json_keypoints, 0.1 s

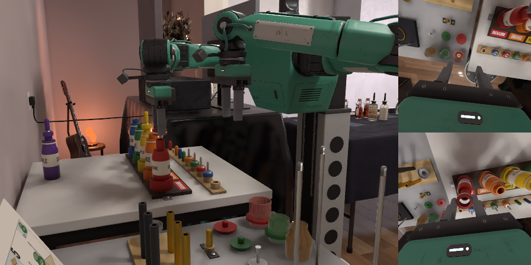R 601 222 182, 0 0 -100, 0 -100 0, 38. L 451 371 237, 0 0 -100, 0 -100 0, 58. Base. Camera 824 1175 368, -33 -92 -20, -94 34 -1
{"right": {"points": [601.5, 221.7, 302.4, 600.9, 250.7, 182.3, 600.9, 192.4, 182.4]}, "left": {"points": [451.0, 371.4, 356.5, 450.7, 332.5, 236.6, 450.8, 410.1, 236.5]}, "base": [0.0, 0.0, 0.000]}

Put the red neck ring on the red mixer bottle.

{"right": {"points": [601.1, 221.1, 291.2, 600.5, 245.5, 171.2, 600.5, 196.8, 171.2]}, "left": {"points": [451.0, 371.2, 356.5, 450.8, 332.5, 236.5, 450.8, 410.0, 236.5]}, "base": [0.1, 0.0, 0.000]}
